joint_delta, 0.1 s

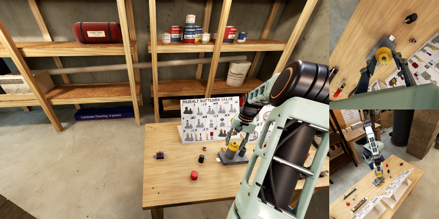R joints 43 35 12 92 -8 54 6, 472 -297 134, 0 0 -100, 55 84 0, 55. Torso joints 301. Base. Camera 8 128 697, 83 -7 -56, -8 -100 0

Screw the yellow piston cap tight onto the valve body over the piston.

R458496440502541495702490 B500500500
